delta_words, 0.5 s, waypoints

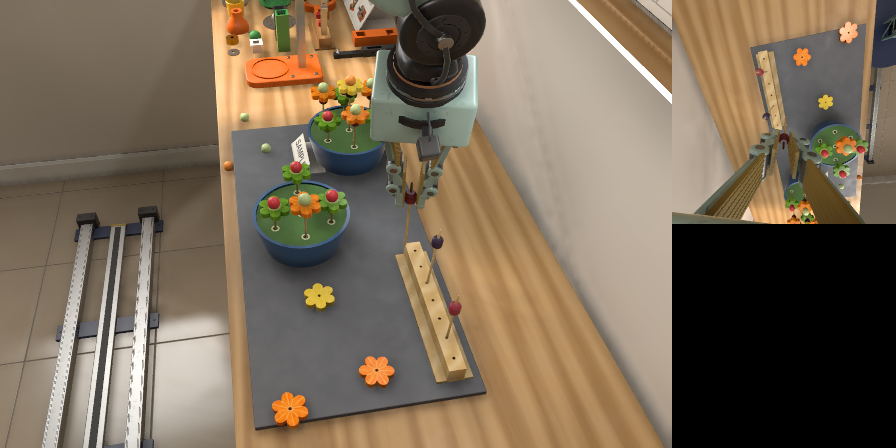R 116 592 656, 5 96 26, -99 1 13, 17. Camera 1648, 1 71 70, 100 -1 0

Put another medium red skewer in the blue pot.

R left 100 up 31 away 130 tipaway 1 ccw 13 tipleft 1 close 4
